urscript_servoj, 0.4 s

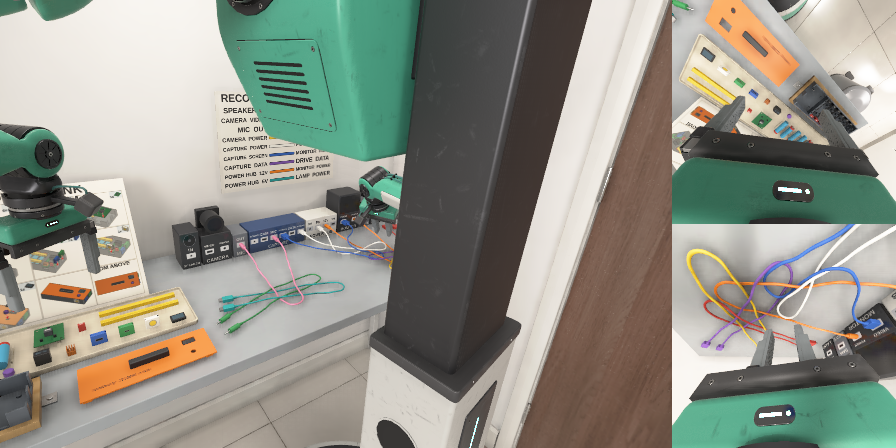R joints -19 7 15 108 -15 -77 65, 352 -481 83, 14 -47 -87, 96 28 0, 30. L joints 19 68 -52 125 54 -78 76, 368 342 212, 0 0 -100, -41 91 0, 110. Torso joints 841. Base. Camera -291 397 548, 64 -66 -39, -70 -71 5
servoj([-0.3297, 0.1231, 0.2561, 1.8770, -0.2672, -1.3451, 1.1327]) # right
rq_move(185) # right
servoj([0.3242, 1.1908, -0.9149, 2.1842, 0.9346, -1.3605, 1.3349]) # left
rq_move(0) # left
set_torso([0.841])
set_base([0.000, 0.000, 0.0000])

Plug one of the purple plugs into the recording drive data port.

servoj([-0.3308, 0.1142, 0.4245, 1.8274, -0.2640, -1.3947, 1.2561]) # right
servoj([0.3239, 1.1901, -0.9152, 2.1831, 0.9341, -1.3602, 1.3344]) # left
set_base([0.000, 0.000, 0.0004])
